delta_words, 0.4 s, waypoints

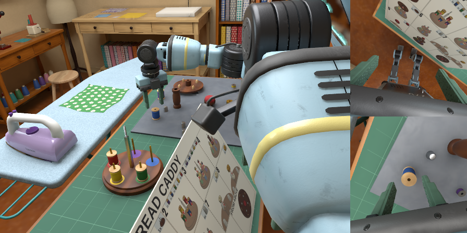R -118 513 965, 0 100 0, 89 1 45, 50. L 103 293 285, 0 100 0, -10 0 100, 110. Base. Camera 592, -4 52 86, 100 7 0

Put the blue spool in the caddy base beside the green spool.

R down 39 near 1 B500500500
